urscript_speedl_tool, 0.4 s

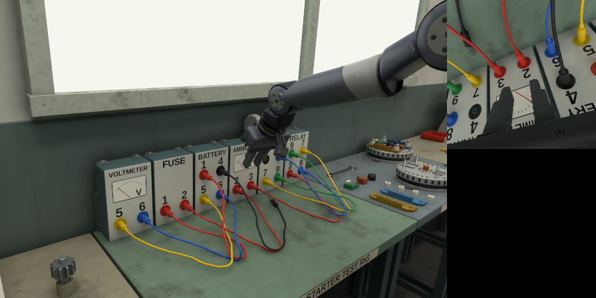R 84 282 851, -28 84 47, -86 0 -50, 24. Base. Camera 423, 1 28 96, 100 -3 0

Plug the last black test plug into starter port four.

speedl(in_tool([0.100, -0.151, 0.083, 0.25, -0.01, 0.38]), a=5)
rq_move(199)
set_base([0.000, 0.000, 0.000])
